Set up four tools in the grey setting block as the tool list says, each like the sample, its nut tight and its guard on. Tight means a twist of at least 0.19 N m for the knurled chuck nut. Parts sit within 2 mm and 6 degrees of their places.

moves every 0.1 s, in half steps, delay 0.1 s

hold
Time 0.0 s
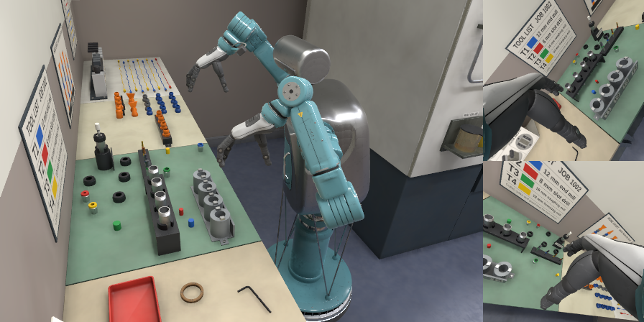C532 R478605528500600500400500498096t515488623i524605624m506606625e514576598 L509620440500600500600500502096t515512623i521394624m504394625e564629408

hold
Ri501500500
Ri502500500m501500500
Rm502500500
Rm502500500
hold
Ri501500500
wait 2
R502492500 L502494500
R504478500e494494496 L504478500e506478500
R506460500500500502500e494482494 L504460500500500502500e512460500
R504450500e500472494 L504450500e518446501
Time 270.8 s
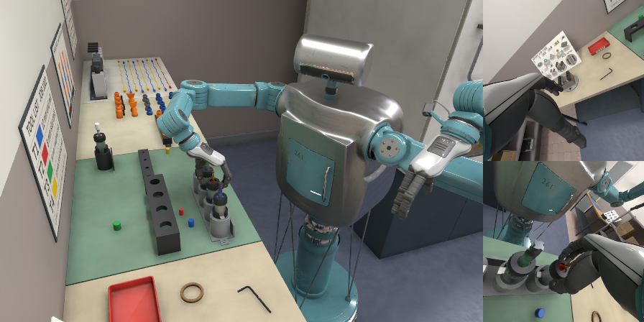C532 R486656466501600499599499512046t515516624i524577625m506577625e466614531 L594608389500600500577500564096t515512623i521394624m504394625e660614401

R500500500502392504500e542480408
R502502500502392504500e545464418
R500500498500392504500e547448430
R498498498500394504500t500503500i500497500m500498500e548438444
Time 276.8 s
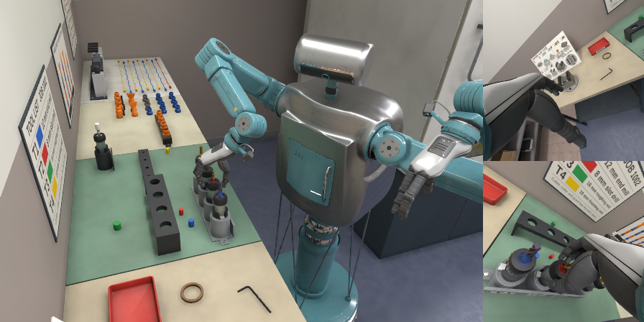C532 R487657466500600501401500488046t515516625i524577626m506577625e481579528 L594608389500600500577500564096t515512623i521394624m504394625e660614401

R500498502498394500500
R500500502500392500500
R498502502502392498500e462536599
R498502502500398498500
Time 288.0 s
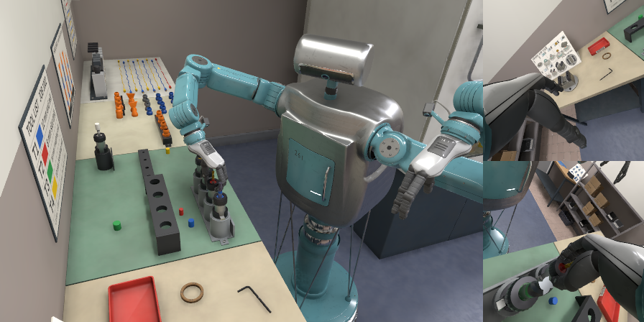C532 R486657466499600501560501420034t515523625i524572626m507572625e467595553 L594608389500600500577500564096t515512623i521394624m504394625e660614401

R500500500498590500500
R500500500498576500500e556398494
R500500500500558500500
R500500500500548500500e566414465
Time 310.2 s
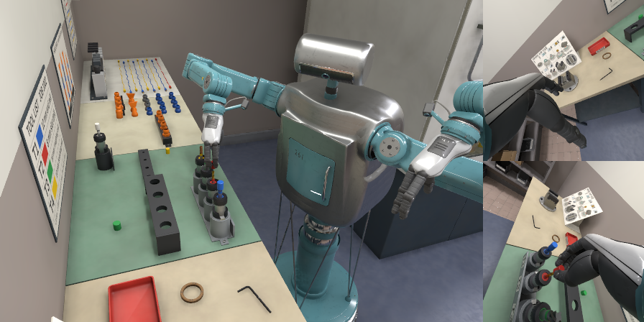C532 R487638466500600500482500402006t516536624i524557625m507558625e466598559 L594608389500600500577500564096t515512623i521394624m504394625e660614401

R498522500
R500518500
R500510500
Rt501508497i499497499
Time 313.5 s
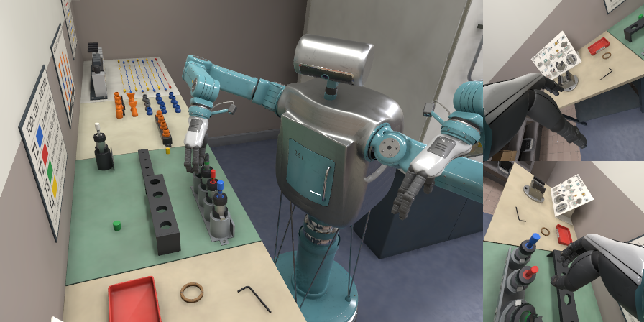C532 R468642462501600500462501407031t515524624i524570625m507569626e465600557 L594608389500600500577500564096t515512623i521394624m504394625e660614401

R397540476500532502500
R397546476500532502500
R399548478500532502500e497516468
R403552476498530502500
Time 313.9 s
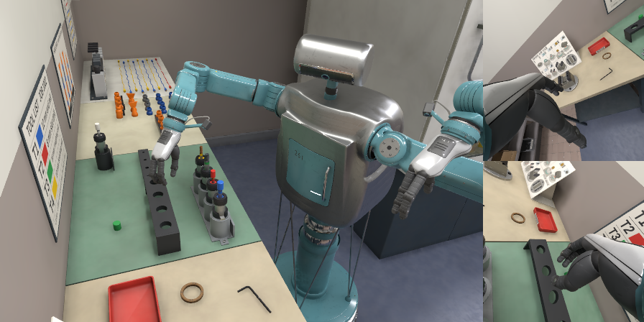C532 R446651457500600501442501418031t515524624i524570625m507569626e464605551 L594608389500600500577500564096t515512623i521394624m504394625e660614401

R405554476498530502500
R405558478500530502500
R405560478500530502500
R411564478500528502500
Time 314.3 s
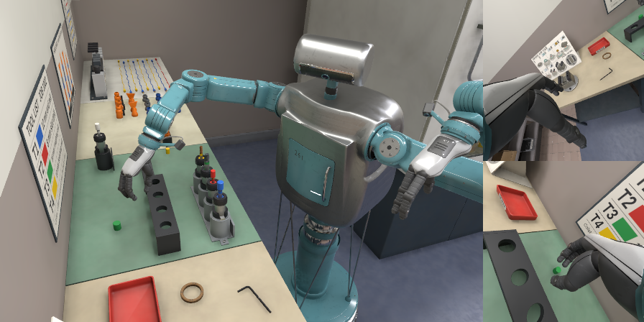C532 R429662453500600501428501431031t515524624i524570625m507569626e464611541 L594608389500600500577500564096t515512623i521394624m504394625e660614401

R421566479500526502500
R439562483498520502500e512534446
R464556491498512502500e509528466
R484542497e505520482
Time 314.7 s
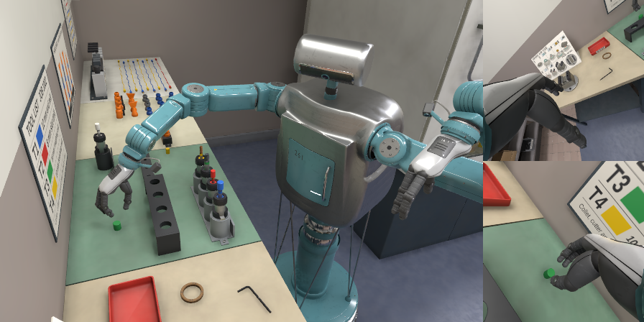C532 R416674450501600500419501442031t515524624i524570625m507569626e467618530 L594608389500600500577500564096t515512623i521394624m504394625e660614401

R496526498
R498510498
hold
hold
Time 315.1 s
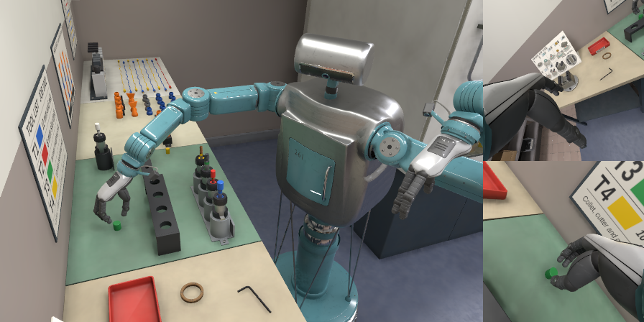C532 R415678449500600500419500442031t515524624i524570625m507569626e467620529 L594608389500600500577500564096t515512623i521394624m504394625e660614401

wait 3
R500510500
R502520500
R502530500
R500532498t500503500i500497500m500496500
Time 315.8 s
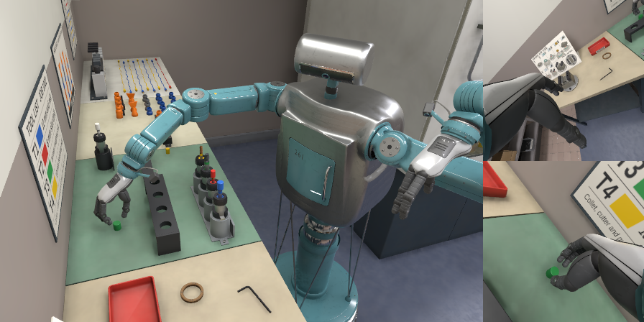C532 R415681450500600500419500442031t515524624i524570625m507569626e467622529 L594608389500600500577500564096t515512623i521394624m504394625e660614401

R500526500t500505500i500495500m500495500
R500516500
Ri500499500m500498499
Rt500506498i499497499m499496498
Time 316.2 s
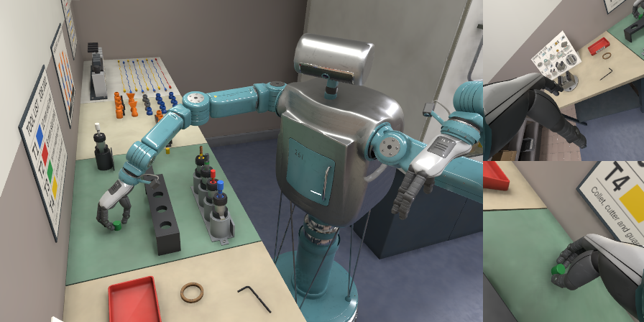C532 R415685449500600500419500442022t516528624i524565625m507565626e468624528 L594608389500600500577500564096t515512623i521394624m504394625e660614401

Rt500501500i500499500m500499500
Rt500504499i500498500m500498500
Rt500506499i500497500m500496499
Rt500508498i499496499m500495498
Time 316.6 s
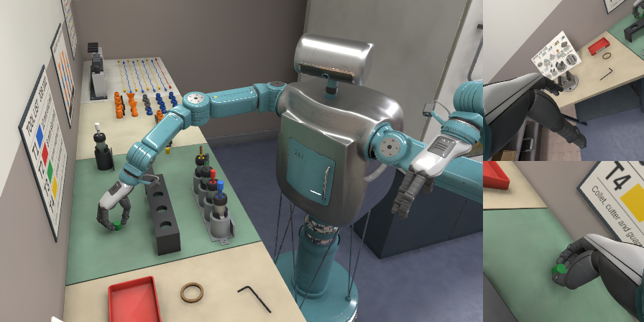C532 R415685449500600500419500442018t516531624i524564625m507563625e468624528 L594608389500600500577500564096t515512623i521394624m504394625e660614401

Rt500508498i499495499m500494498
Rt500508498
hold
Ri500497499
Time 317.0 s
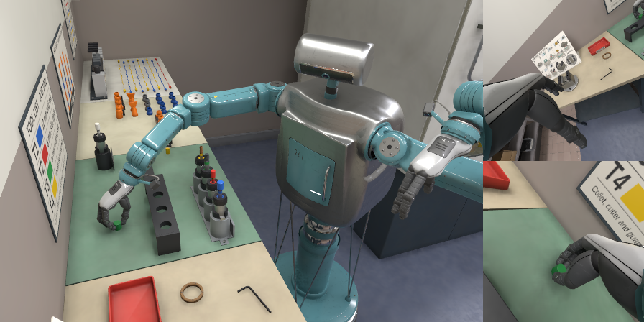C532 R415685449500600500419500442016t516531624i523562625m507562625e468624528 L594608389500600500577500564096t515512623i521394624m504394625e660614401

Rt500507498i500498499
R500490500t500506499i500499500m499496499
R504476502
R518454509500496500500
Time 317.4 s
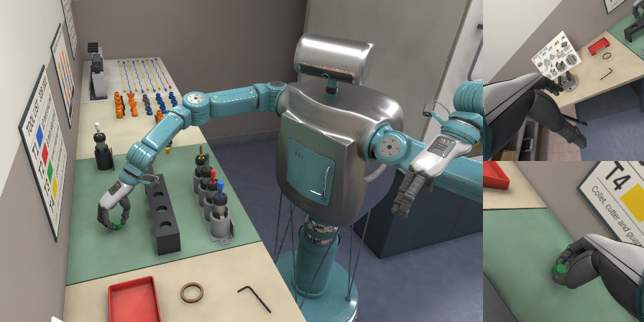C532 R415684449500600500419500442016t516531624i524563625m506562625e467623529 L594608389500600500577500564096t515512623i521394624m504394625e660614401

R533438517500494500500
R551428528500490500500t500506498i499497499e484450559
R563424535500488498500t500507498m500495498e487446568
R572424539500486498500t500508498i499496499
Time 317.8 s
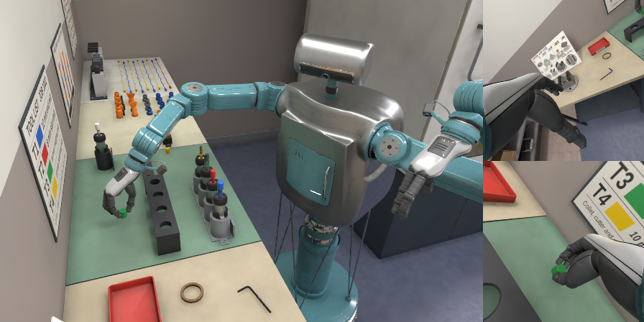C532 R423671454499600500422499438016t516531624i524563625m506562625e464613541 L594608389500600500577500564096t515512623i521394624m504394625e660614401

R576426541502484498500
R580428541502484498500t500510498i500496499m500494498
R582430541502484498500t500510497
R584434542500484498500e508466554 Le500500500
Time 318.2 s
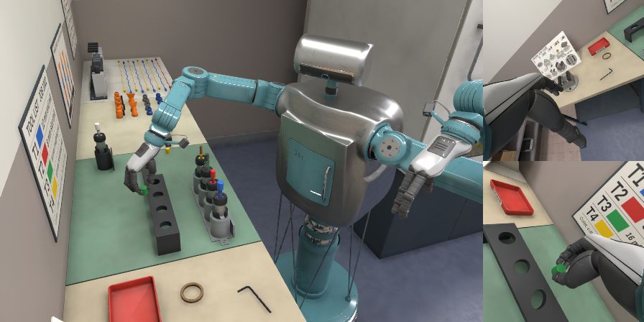C532 R440656462499600500429499429015t516532624i524562625m506562625e464606554 L594608389500600500577500564096t515512623i521394624m504394625e660614401

R584436544500484498500
R584438544502484498500
R586440546502482498500
R588442546502482498500
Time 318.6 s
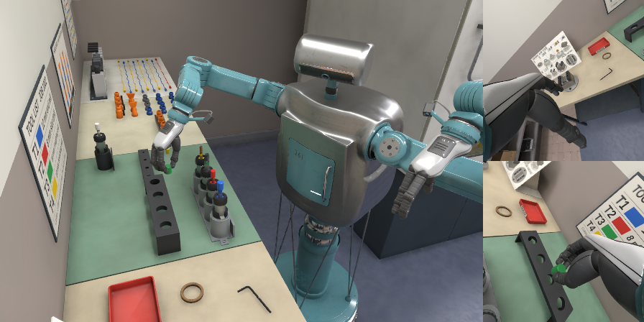C532 R457642471499600500438499422015t516532624i524562625m506562625e466600565 L594608389500600500577500564096t515512623i521394624m504394625e660614401

R588446546502482498500e514474539
R580456541500484498500e515476533
R571470537500486498500
R553492526502490498500
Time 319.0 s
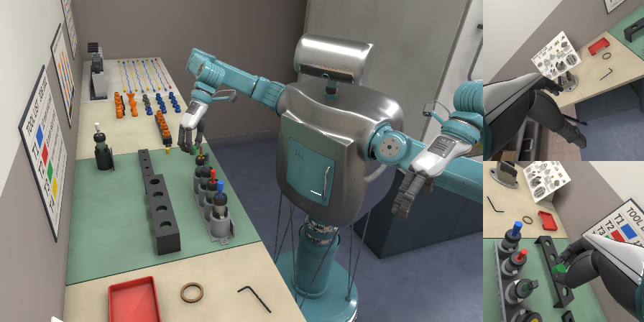C532 R475632480499600499448499415015t516532624i524562625m506562625e469596572 L594608389500600500577500564096t515512623i521394624m504394625e660614401

R533510517502494498500
R516516507t499507498
R506512502500498500500t499506498i499498499
hold
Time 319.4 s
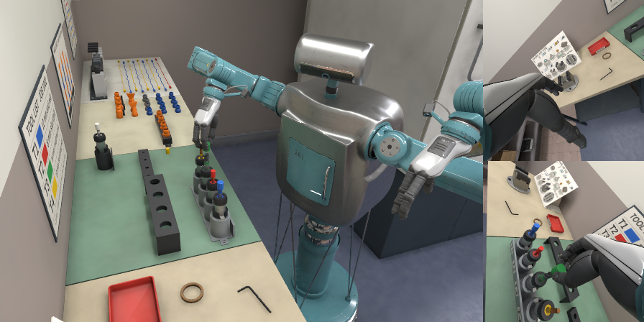C532 R481634484500600500451500413016t515531624i524562625m506562625e469597574 L594608389500600500577500564096t515512623i521394624m504394625e660614401

Rm500495498
hold
hold
hold
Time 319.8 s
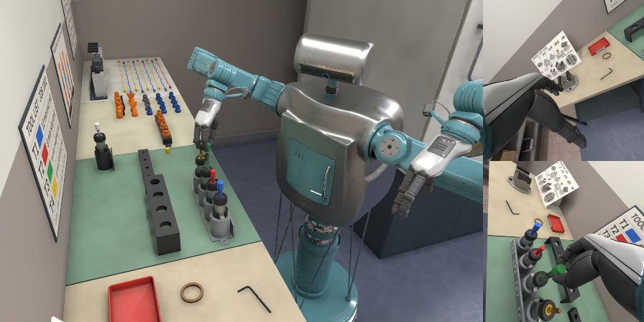C532 R481634484500600500451500413016t515531624i523562625m506562625e469597574 L594608389500600500577500564096t515512623i521394624m504394625e660614401

R498510498
R498518498t500508498m500495498
R498520500
R500518500
Rm499494498
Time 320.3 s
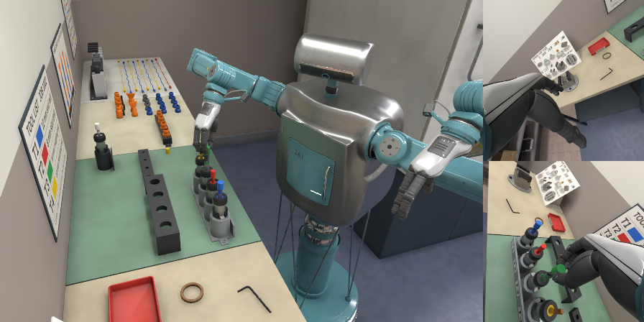C532 R480638483500600500451500413016t515531624i523562625m507562625e468599574 L594608389500600500577500564096t515512623i521394624m504394625e660614401

Rt500509498i500497500
R500500500
Rm500494497
Ri500497499
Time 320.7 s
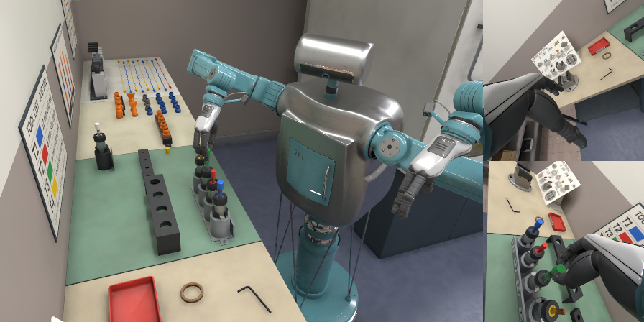C532 R481638483500600500451500413015t515531624i524562626m506562625e468599574 L594608389500600500577500564096t515512623i521394624m504394625e660614401

R500506500
R500518500t500510498
R500522500t500510497
R500520500
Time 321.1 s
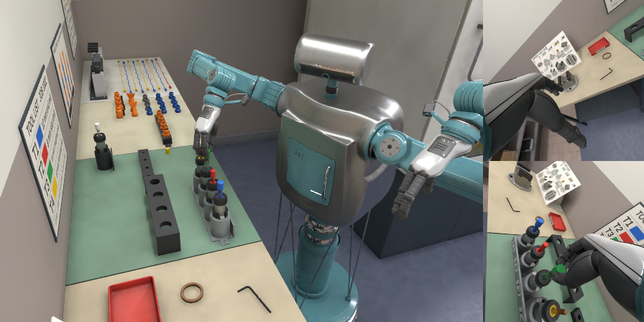C532 R481640483500600500451500413015t515531624i524561625m506562625e468600574 L594608389500600500577500564096t515512623i521394624m504394625e660614401

R500512500
hold
hold
Rt500505499i500499500m500497499
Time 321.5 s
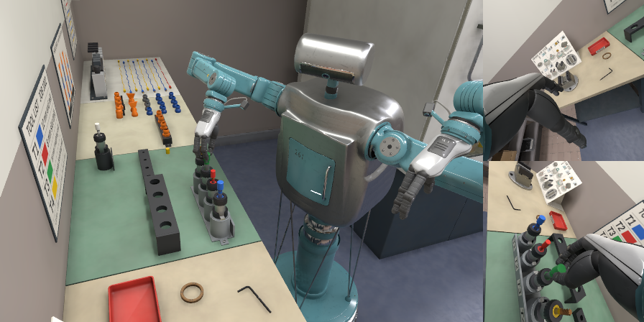C532 R481642483500600500451500413016t515531624i524562625m506562625e468601574 L594608389500600500577500564096t515512623i521394624m504394625e660614401

R500500500t500500501i500500501m500500501
Rt500499500i500501500m500501500
Rt500499500i500502500m500502500
Rt500498499i500503499m500502499
Rt500497500i500503500m500503500
Rt500494500i500506500m500505500
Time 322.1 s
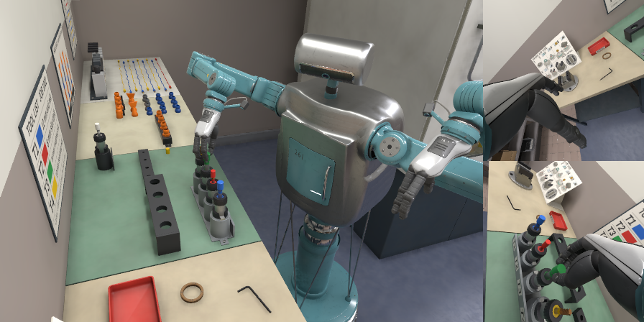C532 R481642483500600500451500413020t515529624i524564625m506564625e468601574 L594608389500600500577500564096t515512623i521394624m504394625e660614401

Rt500496500m500505500
Rt500497500
hold
R500494500
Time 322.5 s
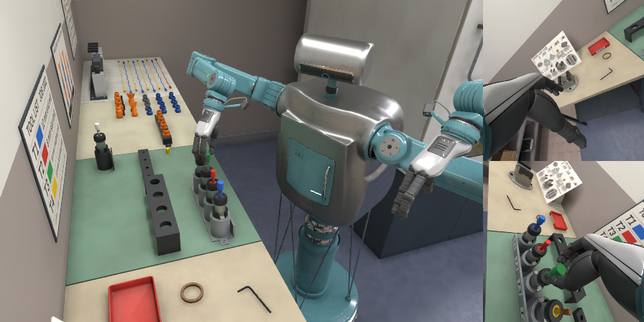C532 R481642483500600500451500413030t515524624i524569625m506570625e468601574 L594608389500600500577500564096t515512623i521394624m504394625e660614401

R500484500
R498470504
R494458512
R485460527500498500500t500502500i499499500e513492531
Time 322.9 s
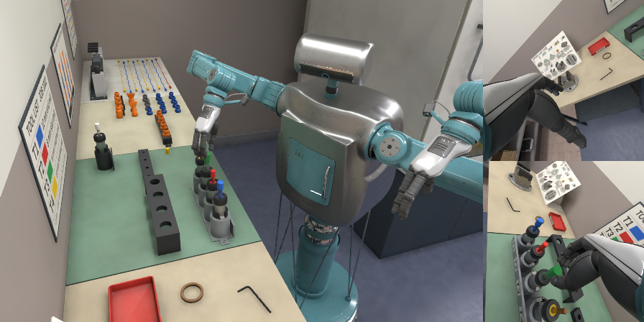C532 R480636484500600500451500413031t515524624i524569625m506570625e469599575 L594608389500600500577500564096t515512623i521394624m504394625e660614401

R472474547t500506499i499497500m500498500e516508553
R459492566500496500500t500503500e521528573
R451508582500496500500t500502500i500499500m500499500
R448524590502496500500t500505499i500497499m500498499
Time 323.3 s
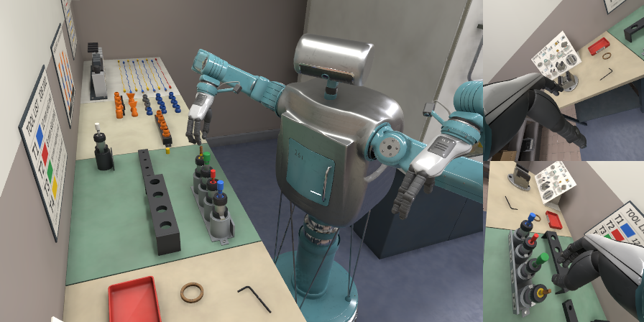C532 R471634500500600500454499411025t515528624i523567625m506568625e473604589 L594608389500600500577500564096t515512623i521394624m504394625e660614401

R446532592502494500500t500499500i501500500m500499500
R444536592
R446538592500496500500
R448542590500494500500
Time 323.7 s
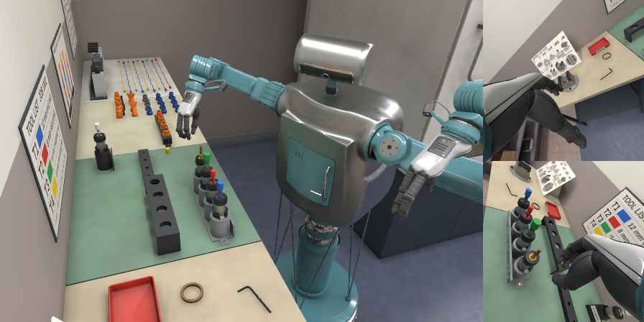C532 R460642519500600499457500410025t515527624i524567625m506567625e483616606 L594608389500600500577500564096t515512623i521394624m504394625e660614401

R446544588
R448548586502496500500
R448550586502496500500e545534534 Le500498500
R448550586502494500500
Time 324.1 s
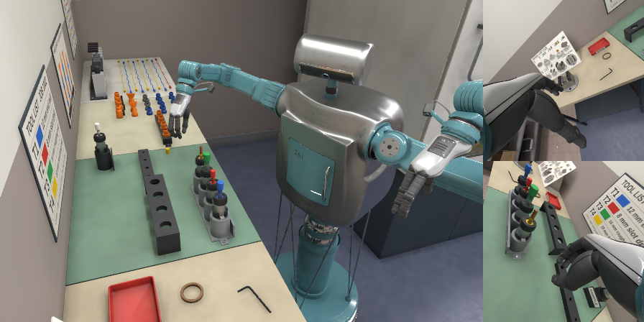C532 R450651535500600500460500409025t515527624i524567625m506567625e494624616 L594608389500600500577500564096t515512623i521394624m504394625e660614401

R449552584
R451556584502496500500
R453558582500496500500
R455560578500496502500
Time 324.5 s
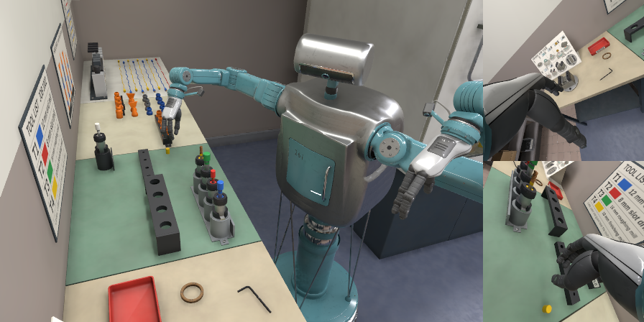C532 R438664555501600499463500407025t515527624i524567625m506567625e501627620 L594608389500600500577500564096t515512623i521394624m504394625e660614401

R459562570502496502500e508512502
R468558555
R481552531500498500500
R491540514
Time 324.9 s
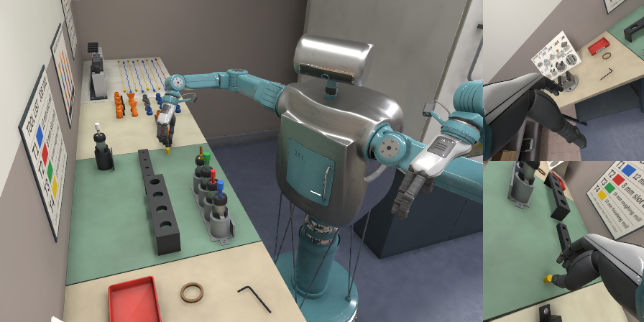C532 R433675564500600500465500406025t515527624i524567625m506567625e502629620 L594608389500600500577500564096t515512623i521394624m504394625e660614401

R496522504
R498510502
R500502500
hold
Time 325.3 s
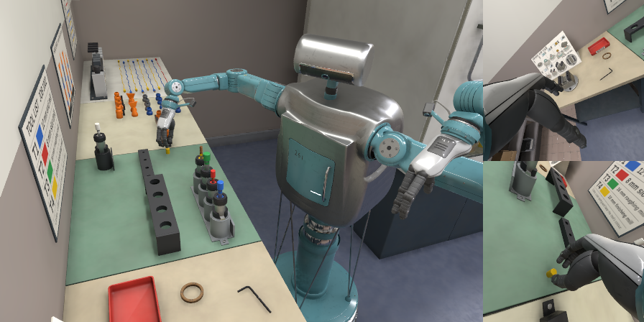C532 R432678565500600500465500406025t515527624i524567625m506567625e501628620 L594608389500600500577500564096t515512623i521394624m504394625e660614401

hold
R500500500
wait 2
R500510500
R500520500
R498530498
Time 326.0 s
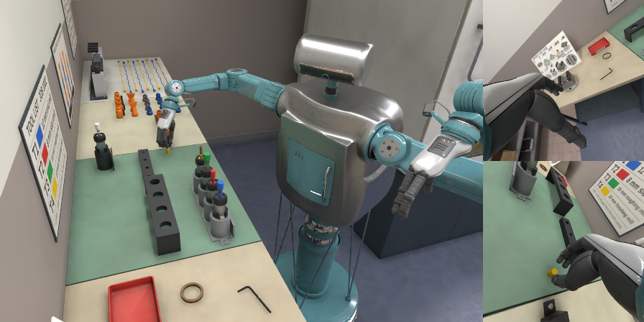C532 R432681565500600500465500406025t515527624i524567625m506567625e501628620 L594608389500600500577500564096t515512623i521394624m504394625e660614401

R500532500t500502500i499497500m500498500
R500526500t500504500i499495500m500496500
R500516500i500495500m500496500
Rt500504500i500496500m500496500
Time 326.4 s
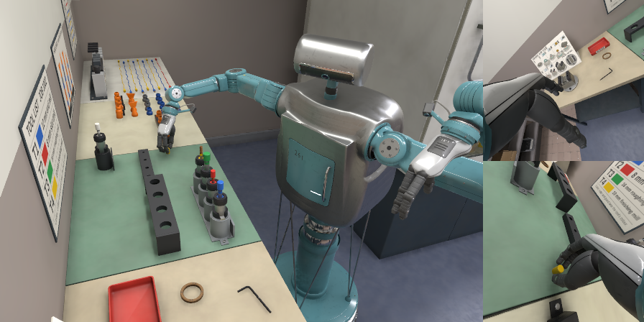C532 R432685565500600500465500406018t515530624i524563625m506564625e501628620 L594608389500600500577500564096t515512623i521394624m504394625e660614401

Rt500501500i500499500m500499500
Rt500503499i500498499m500499499
Rt500501500i500497500m500499500
Rt500503500i500495500m500496500
Rt500502501m500497501
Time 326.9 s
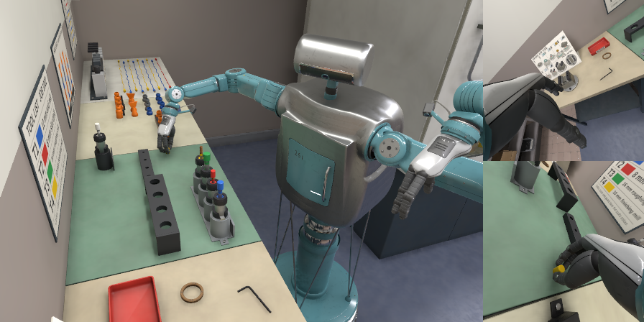C532 R432685565500600500465500406012t515533624i524559625m506561625e501628620 L594608389500600500577500564096t515512623i521394624m504394625e660614401

Rt500503501i500495500m500496501
Rt500501500i500499500m500500499
Rt500506498i499498499m500499499
Rt501510496i499496498m500497498
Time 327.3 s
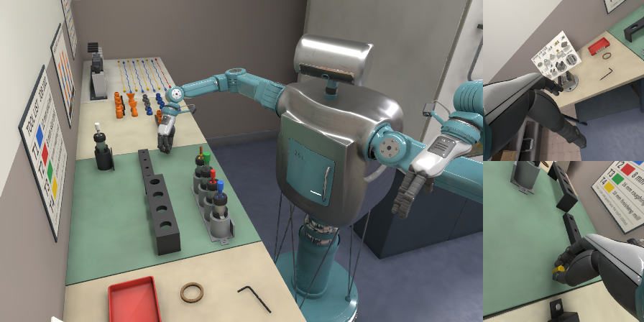C532 R432685565500600500465500406010t515533625i524557626m506559625e501628620 L594608389500600500577500564096t515512623i521394624m504394625e660614401

R500502500
Rt501510497i499494498m500494498
hold
hold
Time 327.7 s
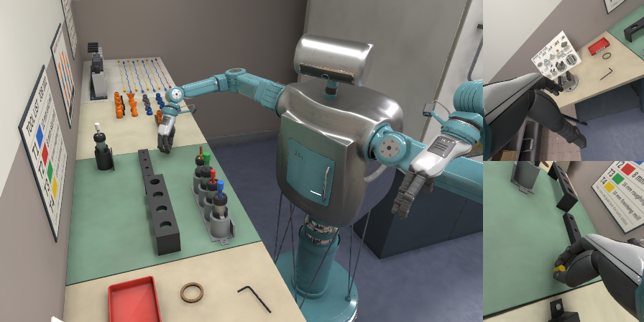C532 R432685565500600500465500406008t515535624i524556625m506559625e501628620 L594608389500600500577500564096t515512623i521394624m504394625e660614401

R502490498
R504476494
R513458481
R524446463500498500500e506504502
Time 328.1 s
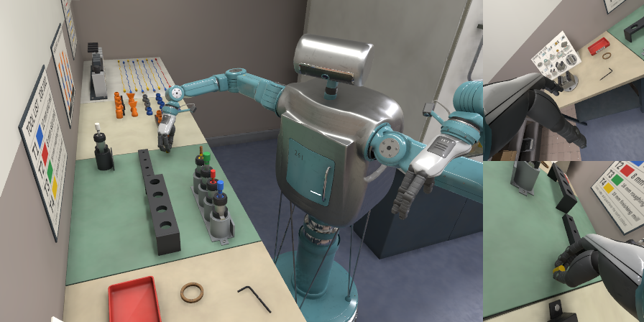C532 R433681563500600500465500406008t515535624i524556625m506559625e501628620 L594608389500600500577500564096t515512623i521394624m504394625e660614401

R536436445
R545430434500498500500
R549430428500496500500
R549430424500496500500
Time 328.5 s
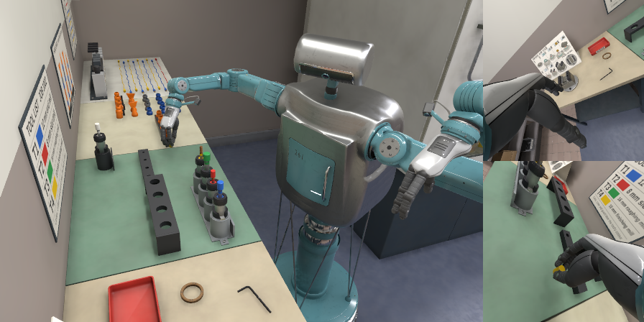C532 R441668552500600500466500406008t515535624i524556625m506559625e501627620 L594608389500600500577500564096t515512623i521394624m504394625e660614401

R551434424500496498500
R551436422
R551438422500496500500
R553440420
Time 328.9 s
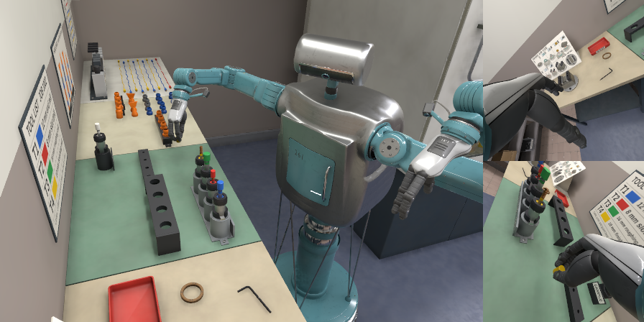C532 R451654536500600501469501405008t515535624i524556625m506559625e494623616 L594608389500600500577500564096t515512623i521394624m504394625e660614401

R553440420498496500500
R553442420498496498500
R553446418498496498500
R553450418
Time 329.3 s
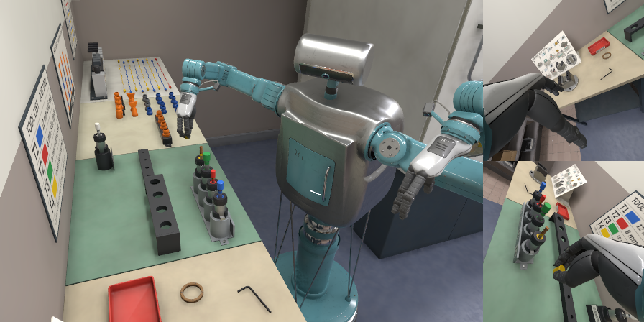C532 R464641517500600500472500404008t515535624i524556625m506559625e483616607 L594608389500600500577500564096t515512623i521394624m504394625e660614401

R551458424500496500500e458452440
R545470434
R532492451
R521512469
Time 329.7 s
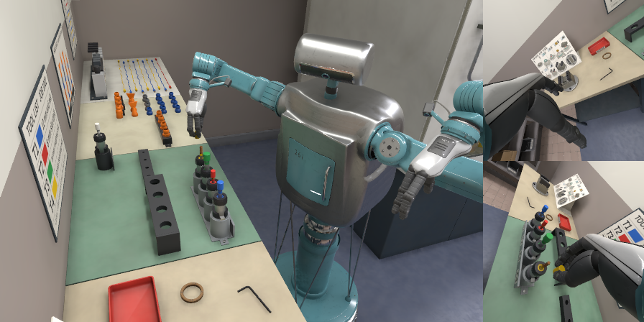C532 R473634504500600501473501404008t515535624i524556625m506559625e476608595 L594608389500600500577500564096t515512623i521394624m504394625e660614401

R509516486498498500500
R502510496
R500504500
hold
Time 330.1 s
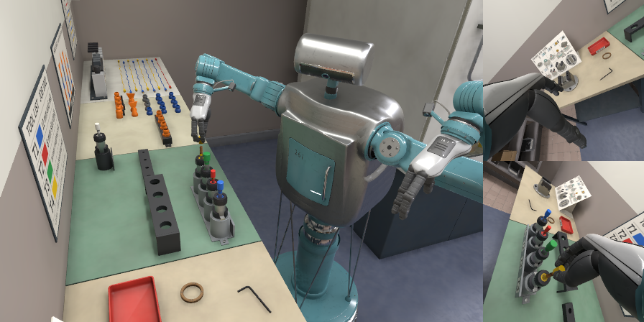C532 R475637501500600500474500403008t515535624i524556625m506559625e475608594 L594608389500600500577500564096t515512623i521394624m504394625e660614401

hold
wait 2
R498508500
R498518498
R500520498
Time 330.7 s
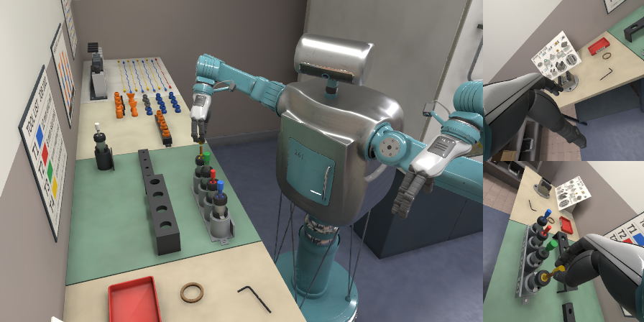C532 R474638501500600500474500403008t515535624i524556625m506559625e475609594 L594608389500600500577500564096t515512623i521394624m504394625e660614401

R500518500
hold
R500504500
hold
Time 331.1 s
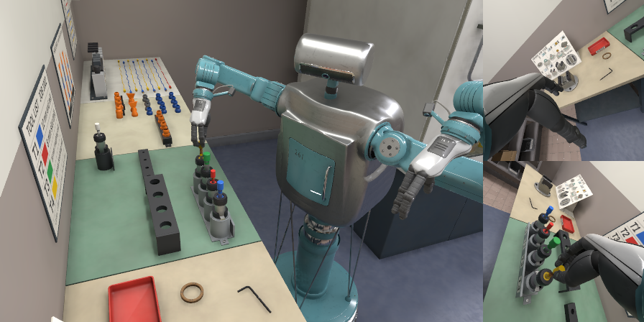C532 R474641501500600500474500403008t515535624i524556625m506559625e475609595 L594608389500600500577500564096t515512623i521394624m504394625e660614401

hold
hold
R500512500
R500522502
R500522502
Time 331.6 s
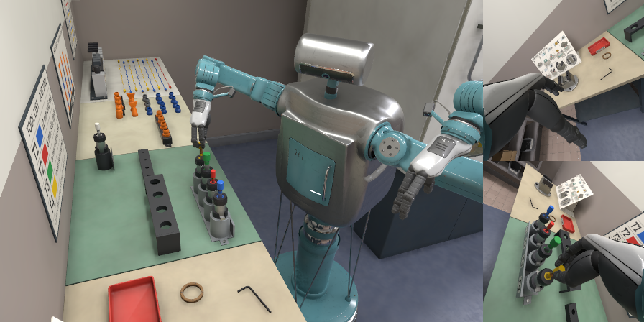C532 R474644501500600500474500403008t515535624i524556625m506559625e475610595 L594608389500600500577500564096t515512623i521394624m504394625e660614401

R500516500
hold
hold
Rt502510497
hold
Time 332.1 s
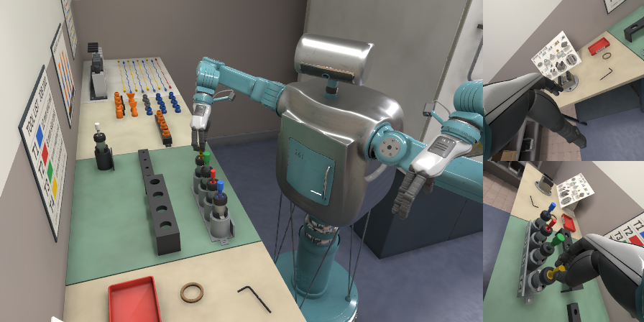C532 R474645501500600500474500403008t516535624i524556625m506559625e475611596 L594608389500600500577500564096t515512623i521394624m504394625e660614401

hold
Rt501505499i499498500m500497499
Rt499500500i500499500m500500501
R500500502t500499500i500501500m500501500
Rt500499500i500502500m500502500
